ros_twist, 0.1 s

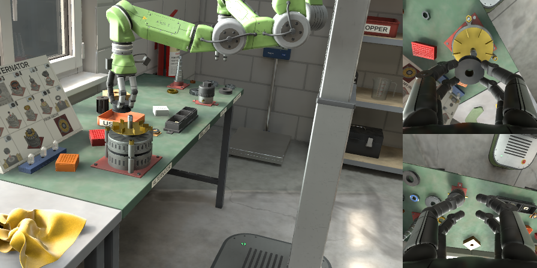R 398 -412 241, 0 0 -100, -24 97 0, 23, tips 18 -19 146, 18 20 147, -18 19 146, -18 -19 147. L 498 319 206, 0 0 -100, -77 64 0, 40, tips 19 27 146, 18 -29 146, -18 -28 146, -18 27 146. Base. Camera -118 1477 614, 27 -89 -36, -94 -32 8

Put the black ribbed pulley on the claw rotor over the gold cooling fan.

right_twist: {linear: {x: 0.000, y: 0.000, z: 0.000}, angular: {x: 0.00, y: 0.00, z: 0.00}}
right_gripper: {position: 0.023}
right_thumb: {thumb_x: 0.000, thumb_y: 0.000, thumb_z: 0.000}
right_index: {index_x: 0.000, index_y: 0.000, index_z: 0.000}
right_middle: {middle_x: 0.000, middle_y: 0.000, middle_z: 0.000}
right_ring: {ring_x: 0.000, ring_y: 0.000, ring_z: 0.000}
left_twist: {linear: {x: -0.058, y: -0.034, z: -0.018}, angular: {x: 0.00, y: 0.00, z: 0.00}}
left_gripper: {position: 0.026}
left_thumb: {thumb_x: 0.000, thumb_y: 0.000, thumb_z: 0.000}
left_index: {index_x: 0.000, index_y: 0.000, index_z: -0.010}
left_middle: {middle_x: 0.000, middle_y: 0.000, middle_z: 0.000}
left_ring: {ring_x: 0.000, ring_y: 0.000, ring_z: 0.000}
cmd_vel: {linear: {x: 0.000, y: 0.000}, angular: {z: 0.00}}
